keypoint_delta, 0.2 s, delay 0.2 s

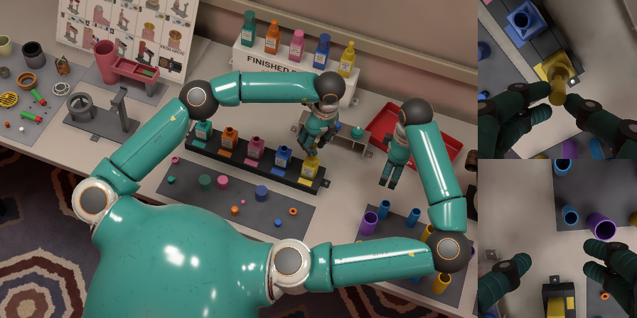R 400 1341 846, -1 100 -1, -40 -1 -91, 47, tips 0 -33 145, 12 31 147, -12 31 147. L 222 1359 935, -1 100 -1, 86 2 51, 10, tips 0 14 145, 12 -14 146, -12 -12 146. Base. Camera 1520, 1 84 55, 100 -2 0

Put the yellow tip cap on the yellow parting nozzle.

R500500500502501504498501496t500500500i500501500m500501500 L500517500497499497504499502t500498499i500502499m500500500 B500500500
